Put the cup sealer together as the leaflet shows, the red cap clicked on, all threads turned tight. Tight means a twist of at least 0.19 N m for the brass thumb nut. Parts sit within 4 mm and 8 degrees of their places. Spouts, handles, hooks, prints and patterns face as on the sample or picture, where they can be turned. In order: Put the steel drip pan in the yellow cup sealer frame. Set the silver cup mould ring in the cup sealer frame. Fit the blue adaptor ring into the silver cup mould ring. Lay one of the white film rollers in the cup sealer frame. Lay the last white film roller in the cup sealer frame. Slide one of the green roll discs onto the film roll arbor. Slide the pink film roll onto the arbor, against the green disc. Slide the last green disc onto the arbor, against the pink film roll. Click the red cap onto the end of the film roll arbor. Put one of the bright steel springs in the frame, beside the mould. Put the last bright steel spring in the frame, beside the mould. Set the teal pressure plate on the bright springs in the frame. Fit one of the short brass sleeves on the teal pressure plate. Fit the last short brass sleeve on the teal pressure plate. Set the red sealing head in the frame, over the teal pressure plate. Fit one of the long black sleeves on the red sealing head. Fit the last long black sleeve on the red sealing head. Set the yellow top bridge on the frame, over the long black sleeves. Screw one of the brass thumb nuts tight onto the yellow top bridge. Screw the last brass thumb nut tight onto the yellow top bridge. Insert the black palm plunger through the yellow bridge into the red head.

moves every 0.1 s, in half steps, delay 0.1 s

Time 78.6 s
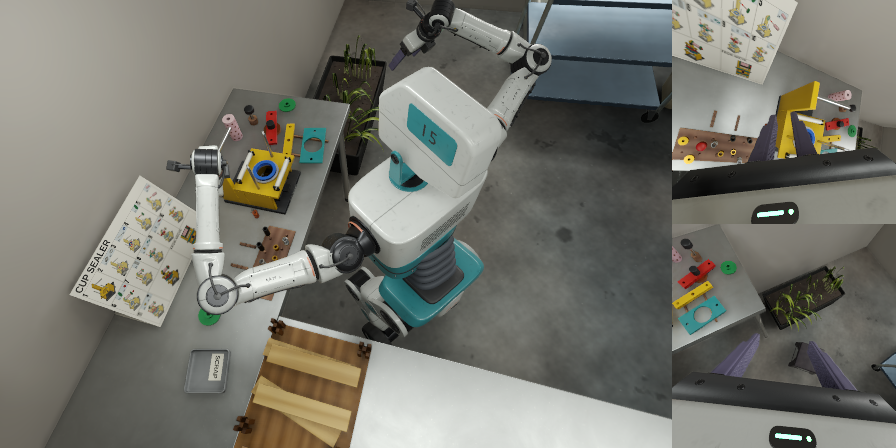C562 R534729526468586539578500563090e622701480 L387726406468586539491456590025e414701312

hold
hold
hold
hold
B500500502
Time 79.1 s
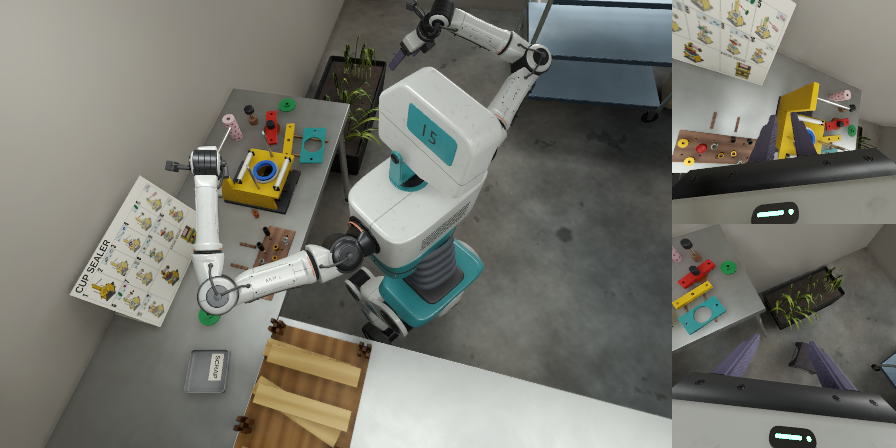C562 R534729526468587539578500563090e622701480 L387726406468586539491456590025e413701312

B500500508
B500500517
B500500527
R497500500 L499500499 B500500536
B500500544
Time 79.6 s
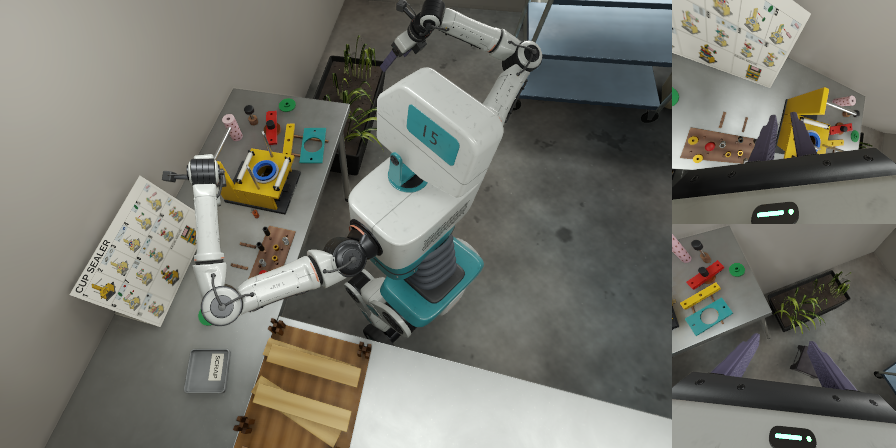C562 R522729525465586536572500569090e613701486 L385726394465586536484456589025e418701303

L500500497 B500500551
L500500497 B500500558
R499498499 B500500564
B500500570
B500500574
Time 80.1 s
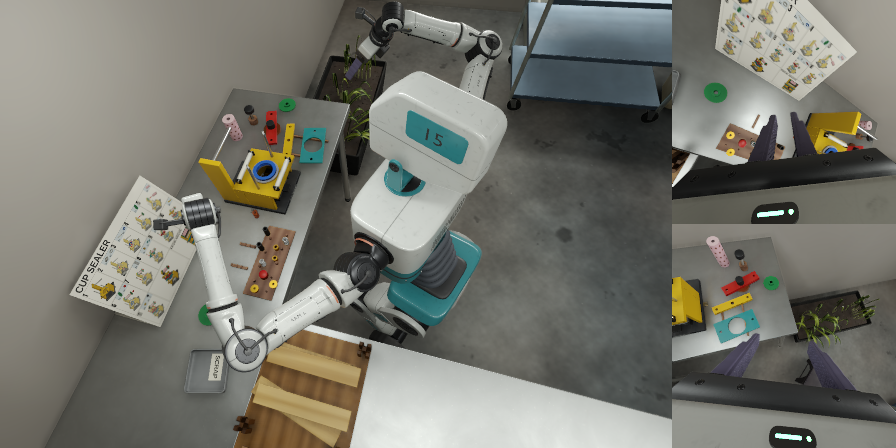C562 R491729519459587529557500582090e591701498 L383726362459586529467456584025e432701283

R500500500 B500500576
B500500578
B500500580
L500500497 B500500580
B500500579
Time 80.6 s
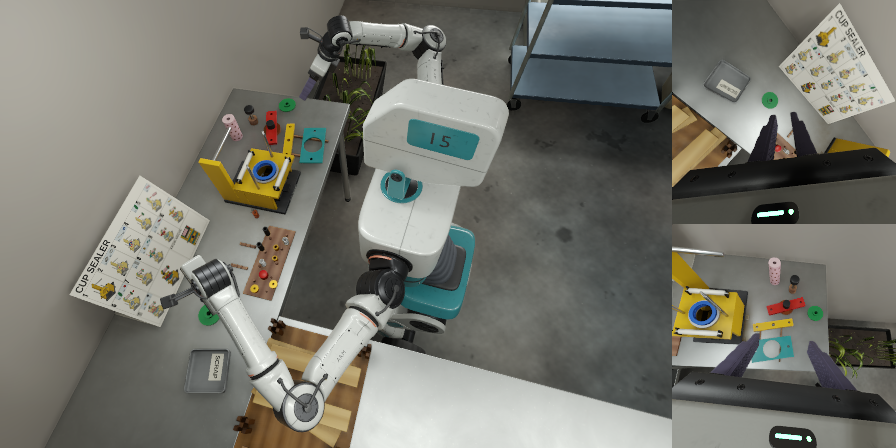C562 R445729495452587514527500596090e543700508 L394726312451586514441456568025e470701251

L500500500 B500500577
R500500500 B500500573
B500500569
B500500564
B500500558
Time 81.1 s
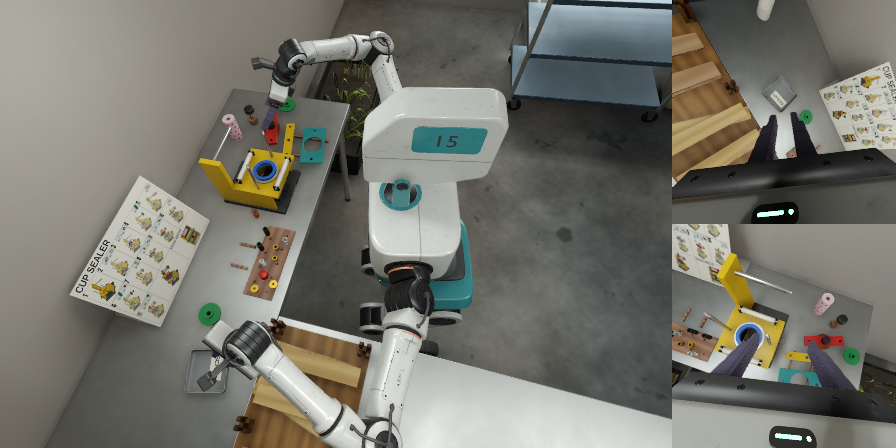C562 R415729465450587500500500600090e505700504 L416726275450586500425456550025e506701237

B500500550
R501500501 L499500501 B500500543
B500500535
L499500501 B500500526
R501500501 B500500517
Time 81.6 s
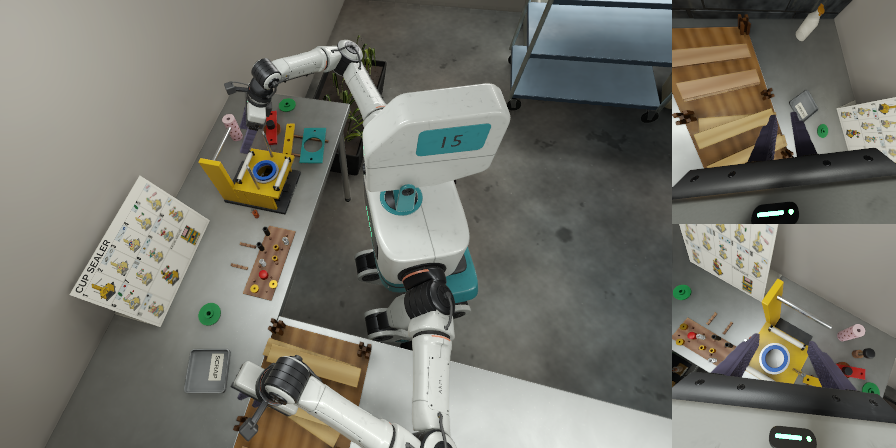C562 R402729445451587492485500599090e485701498 L432726258450586492418456538025e526701234

R501500504 L498500504 B500500509
hold
hold
hold
hold
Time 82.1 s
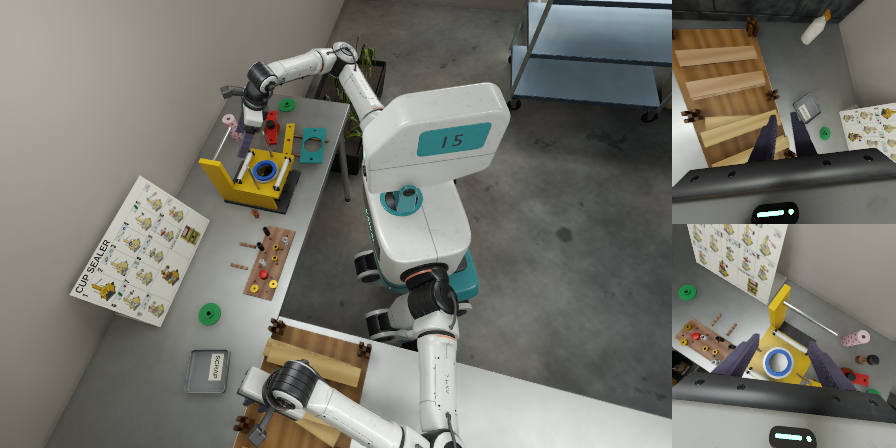C562 R401729444451586491483500599090e484701497 L433726257450586491418456536025e528701234

R498504489
R493512474499498501500
R487522453500496503500
R480530434498494504500
R475536417497492506500
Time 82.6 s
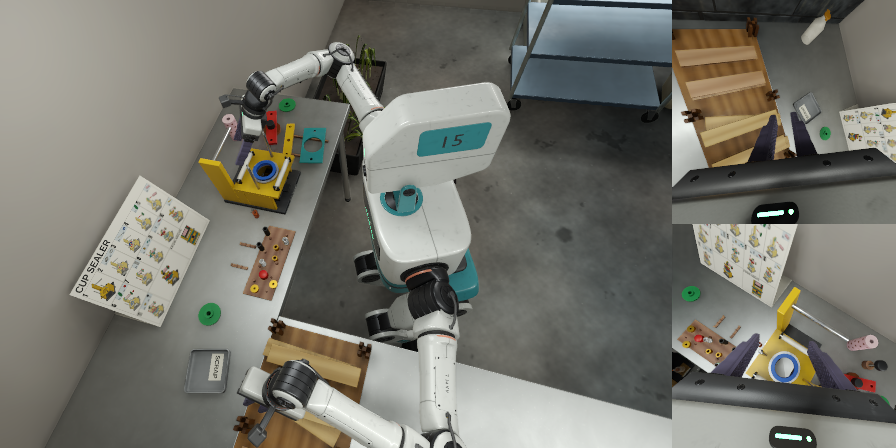C562 R398733434449586490480500598090e479699495 L433726257450586491418456536025e528701234

R473538408498492507500
R473540405498492507500e452476460
R473540405497492506500e451480455
R473540405497492506500
R473540405497492506500
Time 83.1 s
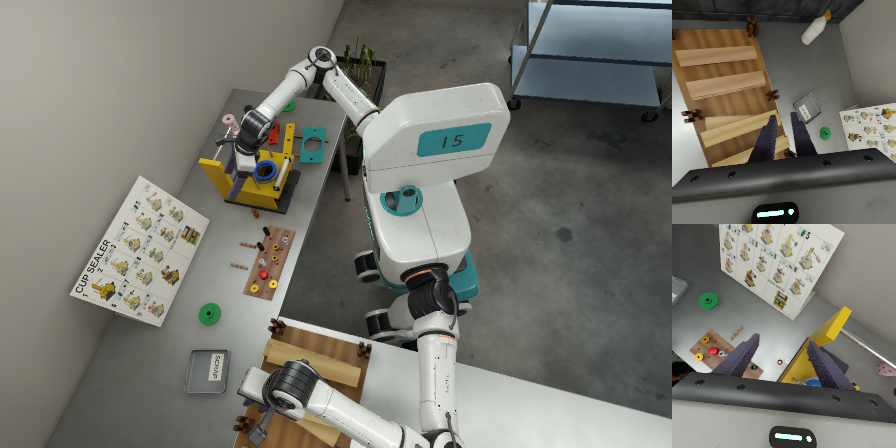C562 R390745408446583485473501596090e465695483 L433726256450586491418456536025e528701234

R473540405497492506500
R472540407497490506500
R472540407497490508500
R472540407497492508500e455504433
R473540405497492506500
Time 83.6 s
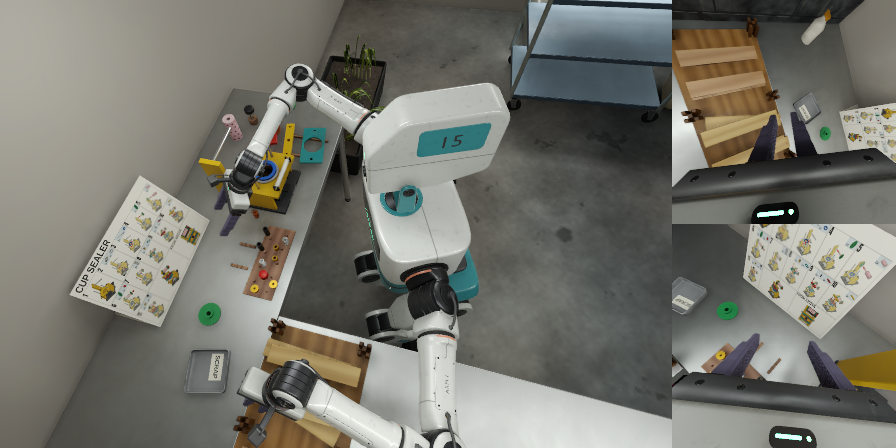C562 R383756382443579478465501594090e451695466 L433726257450586491418456536025e528701234

R473538405497492506500
R473540408498492507500
R472538407497492508500
R472540407497492508500
R472540407498492507500
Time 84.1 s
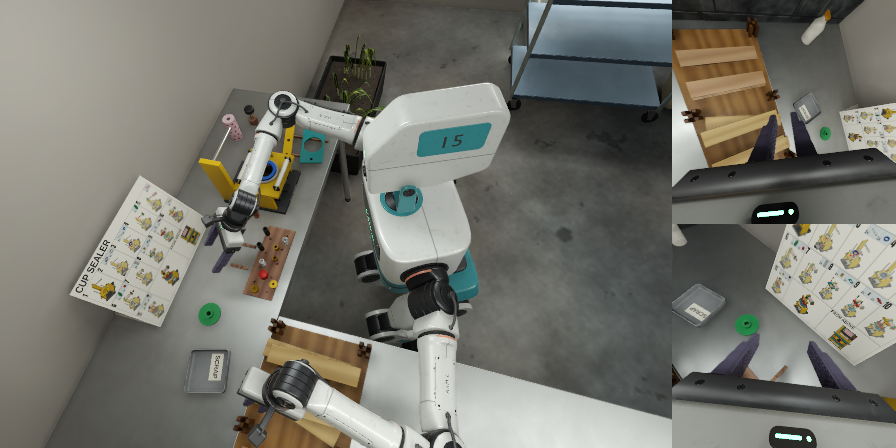C562 R376766359441576473459501591090e442700448 L433726256450586491418456536025e528701234

R470538408498492507500
R470538408497492506500
R472538410497492506500
R474540412498492507500
R478542431498494507500
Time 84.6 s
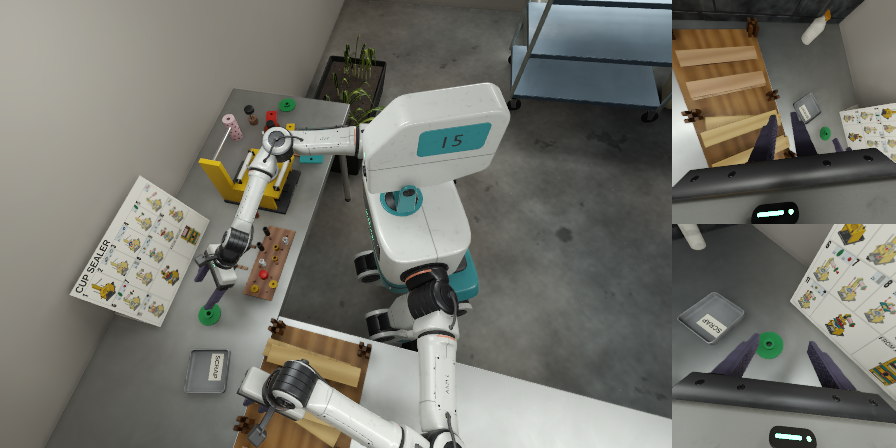C562 R368779331440572466451500587090e438712420 L433726256450586491418457536025e528701234

R482542454
R488536478498498504500
R495528494
R499514501
hold
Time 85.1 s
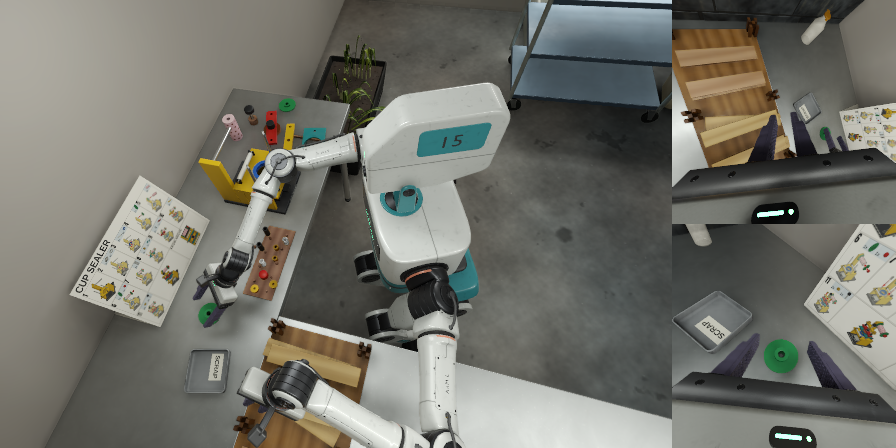C562 R366787324439570465450500586090e439719413 L433726257450586491418456536025e528701234

hold
R499500501
hold
hold
R499500501
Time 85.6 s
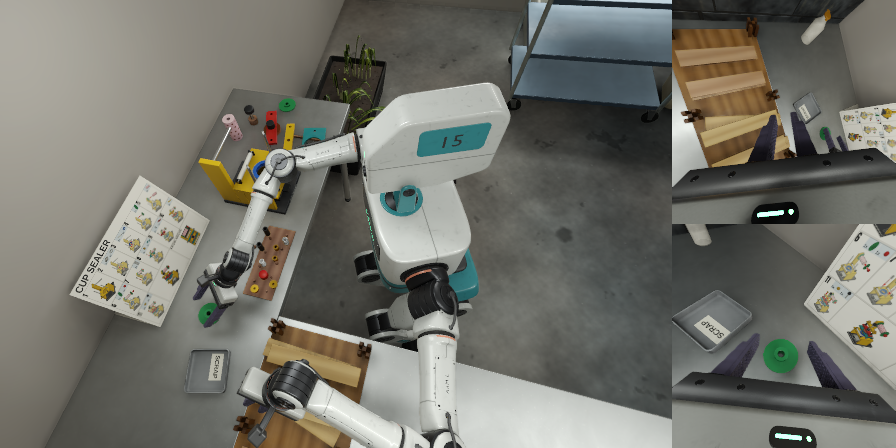C562 R366787324438570464450500586090e439719413 L433726256450586491418456536025e528701234

hold
hold
hold
R500512500
R501524499500500497500
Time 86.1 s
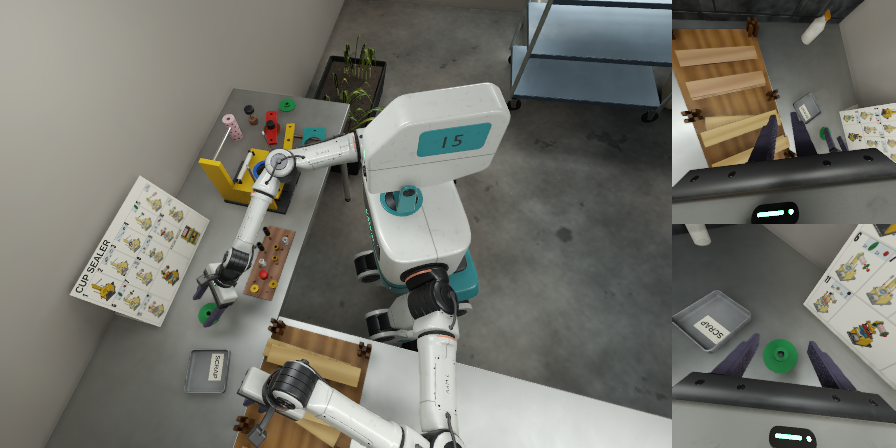C562 R365788324438570465450500586090e439719413 L433726256450586491418456536025e528701234

R503538497
R501542499
R500538500
R500524500
R500512500
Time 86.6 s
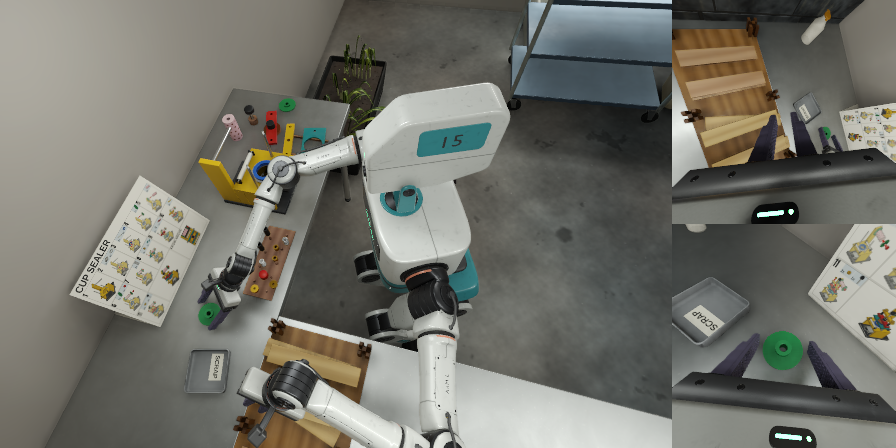C562 R366797324439571464450500586090e440724411 L433726256450586491418456536025e528701234

hold
R500500500
R501500499500500500460
R500500500500500500460
R500500500500500500460
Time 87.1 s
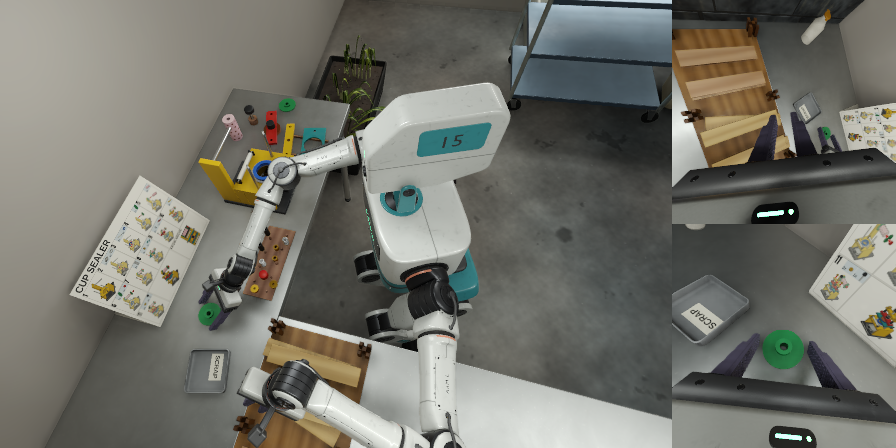C562 R366798324439571465450500586082e440725410 L433726256450586491418456536025e528701234

R500500500500500500460
R500500500500500500490
R500500500500500500490
R500500500500500500490
hold
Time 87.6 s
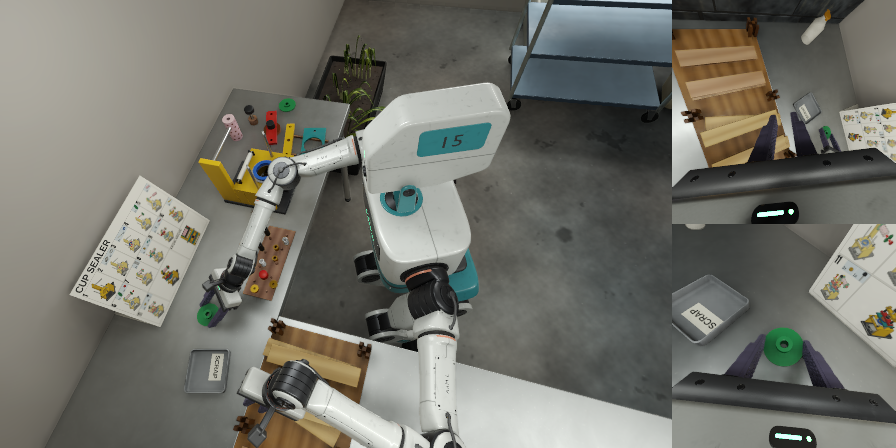C562 R366798324439571465450500586068e440725410 L433726256450586491418456536025e528701234

hold
hold
hold
hold
hold
